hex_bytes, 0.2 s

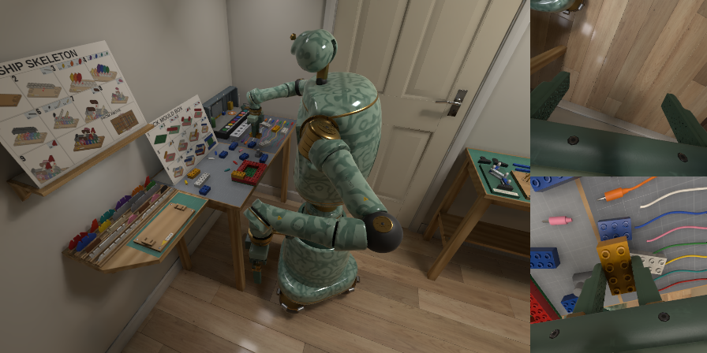R -52 700 1311, 0 100 1, 41 -1 91, 31. L -10 709 481, 0 100 0, -18 0 -98, 110. Base. Camera 792, 0 61 79, 100 0 0

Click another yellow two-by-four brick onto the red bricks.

70756C80780580D7CFFFF800800800800800800000800800800
